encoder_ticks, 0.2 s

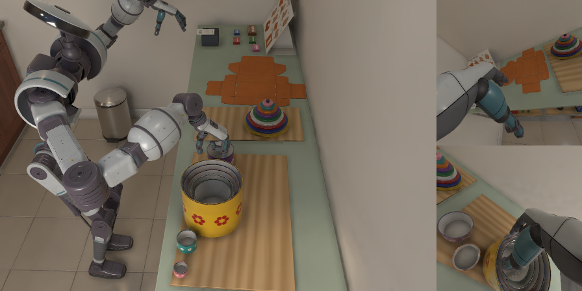R joints 110 60 -81 116 70 -82 55, 674 -245 257, -16 -2 -99, 99 3 -16, 47, tips 21 13 153, 21 106 155, 8 55 93. L joints 1 65 64 135 71 -109 37, 403 555 370, 0 1 -100, -92 -38 0, 119, tips 21 14 152, 30 -130 154, 6 -130 154. Torso joints 491. Base. Camera 796 -1473 1373, -6 75 -66, 100 6 -2
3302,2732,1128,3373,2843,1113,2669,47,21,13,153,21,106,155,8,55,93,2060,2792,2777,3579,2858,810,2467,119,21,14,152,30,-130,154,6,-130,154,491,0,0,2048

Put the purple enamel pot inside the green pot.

3296,2672,1107,3388,2790,1108,2759,34,21,23,153,21,96,155,8,55,93,2060,2790,2777,3579,2857,811,2466,119,21,14,152,30,-130,154,6,-130,154,491,0,0,2048
